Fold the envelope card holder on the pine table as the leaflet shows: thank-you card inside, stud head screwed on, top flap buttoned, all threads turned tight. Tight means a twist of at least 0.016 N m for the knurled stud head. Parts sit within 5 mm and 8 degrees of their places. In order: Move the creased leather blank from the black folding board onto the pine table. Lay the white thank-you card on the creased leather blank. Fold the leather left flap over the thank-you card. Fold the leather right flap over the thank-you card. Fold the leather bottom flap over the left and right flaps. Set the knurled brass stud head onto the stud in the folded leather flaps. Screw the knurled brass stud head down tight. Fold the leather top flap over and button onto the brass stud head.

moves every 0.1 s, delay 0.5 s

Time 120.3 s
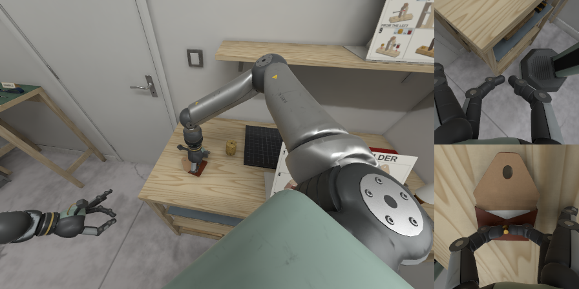C548 R478660355500600500531500595006t500486627i523595635m500510629r477598633e538544351 L402649291555578530548501412005t500512645i523398629m500490646r477397629e369587196 E465547

R501503498500555500500i500493504r500493504e503512501
R501503498500556501500i500493504r500493504
R500503498500556501500
R500503498500555501500t500503499r500493504 L501499500
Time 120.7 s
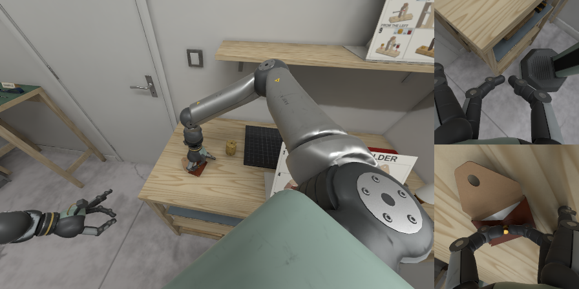C548 R478660355500600500577500564006t500486627i523590639m500510629r477591638e541548352 L402649291555578530548501412005t500512645i523398629m500490646r477397629e369587196 E465547

R500503498500555501500
R500503499501556501500e503510500
R500503499501557501500
R500504499502556501500
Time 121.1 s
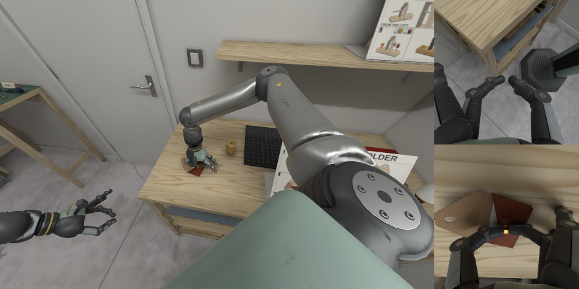C548 R478659355501600500597499476006t500486628i523585642m500510629r477586641e543554352 L402649291555578530548501412005t500512645i523398629m500490646r477397629e368587196 E465547

R500504500502556501500
R500504500502556501500t500504498m500493497r500496502e501505500
R500504500502557500500e498501500
R500504500503555500500e498504500
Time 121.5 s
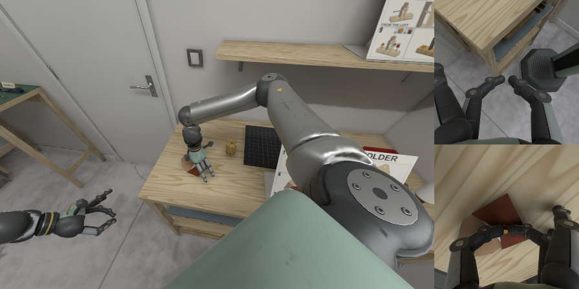C548 R478659355502600499557498418006t500486628i523584643m500510629r477584642e543557352 L402649291555578530548501412005t500512645i523398629m500490646r477397629e368587196 E465547

R501504501503547499500e497502500
R502504501502537499500t500503499i500498501m500495498r500496502e496498500
R502504501502521499500t500501499i500499501m500498499r500499501e495498500
Rt500499500i500499500m500501500r500500501
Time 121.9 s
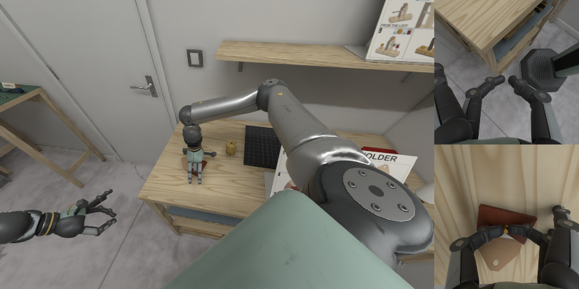C548 R478659355500600498479498402006t500486628i523584643m500510629r477585642e545560353 L402649291555578530548501412005t500512645i523398629m500490646r477397629e368587196 E465547

Ri500499500r500499500
Rt500498500r500501499
R502503500501501498500m500502501r500499500
Rt500495501m500504501
